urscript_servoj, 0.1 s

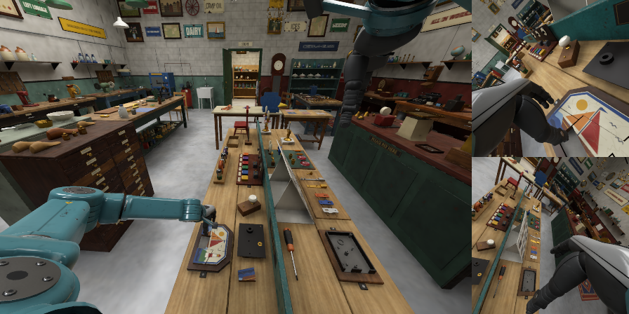R joints 118 -7 -60 59 62 -110 58, 484 46 589, 0 0 -100, 100 0 0, 96, tips 15 -12 123, 21 106 124, 4 106 125. L joints 47 67 -76 97 26 -48 78, 466 420 56, 1 1 -100, -94 -35 -1, 60, tips 15 -7 125, 21 -81 126, 4 -81 126. Torso joints 438. Base. Camera 108 50 663, 74 48 -47, 55 -84 0
servoj([2.0627, -0.1186, -1.0386, 1.0271, 1.0882, -1.9198, 1.0051]) # right
rq_move(0) # right
set_thumb([0.015, -0.012, 0.123]) # right
set_index([0.021, 0.106, 0.124]) # right
set_middle([0.004, 0.106, 0.125]) # right
servoj([0.8175, 1.1726, -1.3286, 1.7007, 0.4621, -0.8433, 1.3580]) # left
rq_move(97) # left
set_thumb([0.015, -0.007, 0.125]) # left
set_index([0.021, -0.081, 0.126]) # left
set_middle([0.004, -0.081, 0.126]) # left
set_torso([0.438])
set_base([0.000, 0.000, 0.0000])

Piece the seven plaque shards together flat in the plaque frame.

servoj([2.0632, -0.1192, -1.0388, 1.0244, 1.0880, -1.9188, 1.0035]) # right
servoj([0.8681, 1.2153, -1.3846, 1.7348, 0.5695, -0.6801, 1.0940]) # left
rq_move(59) # left
set_thumb([0.015, -0.002, 0.124]) # left
set_index([0.021, -0.090, 0.126]) # left
set_middle([0.004, -0.090, 0.126]) # left
